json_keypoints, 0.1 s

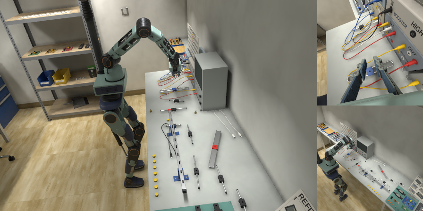R 502 184 145, 8 60 -79, 99 -12 0, 26. Base. Camera 335 -1553 994, -1 84 -55, 99 -6 -10
{"arm": {"points": [492.7, 111.0, 240.0, 479.2, 186.4, 144.8, 524.7, 180.7, 144.9]}, "base": [0.0, 0.0, 0.000]}

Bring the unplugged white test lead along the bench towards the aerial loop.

{"arm": {"points": [492.7, 110.5, 240.1, 479.2, 185.9, 145.0, 524.7, 180.3, 145.1]}, "base": [3.8, -21.3, -0.002]}
